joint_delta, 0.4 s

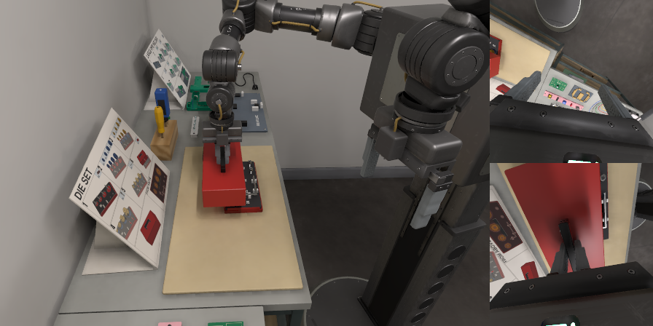R joints 98 37 -115 106 -69 0 82, 500 -276 165, 0 0 -100, -97 25 0, 14. L joints 147 34 -121 135 -60 35 -172, 371 230 422, 0 0 -100, 0 100 0, 110. Torso joints 871. Base. Camera 713 523 755, -27 -76 -59, -95 32 2

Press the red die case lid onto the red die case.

R508559501601487469536487 L500500500501500500501500 B500500500
